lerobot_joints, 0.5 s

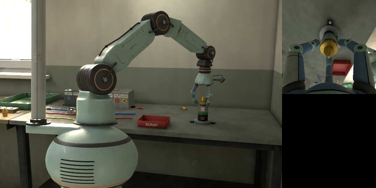R joints 43 44 70 6 62 164, 443 -424 116, 1 0 -100, -86 51 0, 57, tips 0 -37 147, 32 18 147, -31 18 146. Torso joints 285. Base. Camera -1098 -354 422, 97 16 -17, 17 -99 0
{"j1.pos": 43.5, "j2.pos": 43.6, "j3.pos": 69.6, "j4.pos": 6.2, "j5.pos": 61.6, "j6.pos": 164.5, "grip.pos": 40, "thumb_x.pos": 0.0, "thumb_y.pos": -36.7, "thumb_z.pos": 147.0, "index_x.pos": 31.8, "index_y.pos": 18.3, "index_z.pos": 146.6, "middle_x.pos": -31.3, "middle_y.pos": 18.2, "middle_z.pos": 146.4, "t1.pos": 285.1, "forward.pos": 0.0, "left.pos": 0.0, "turn_left.pos": 0.0}

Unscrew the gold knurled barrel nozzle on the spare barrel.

{"j1.pos": 43.5, "j2.pos": 43.6, "j3.pos": 69.5, "j4.pos": 6.2, "j5.pos": 61.6, "j6.pos": 159.7, "grip.pos": 19, "thumb_x.pos": 0.0, "thumb_y.pos": -13.2, "thumb_z.pos": 139.9, "index_x.pos": 6.1, "index_y.pos": 3.2, "index_z.pos": 136.4, "middle_x.pos": -5.6, "middle_y.pos": 3.4, "middle_z.pos": 136.4, "t1.pos": 285.0, "forward.pos": -0.2, "left.pos": 0.2, "turn_left.pos": 0.0}
